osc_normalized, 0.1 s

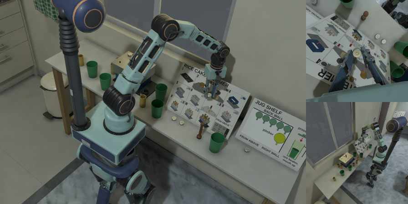R 505 -238 227, 0 -1 -100, -76 66 0, 27. Base. Camera -721 -611 1308, 63 37 -69, 56 -83 6

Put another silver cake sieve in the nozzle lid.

[0.028, 0.145, 0.022, 0.000, 0.000, 0.000, 1.00, 0.000, 0.000, 0.000]
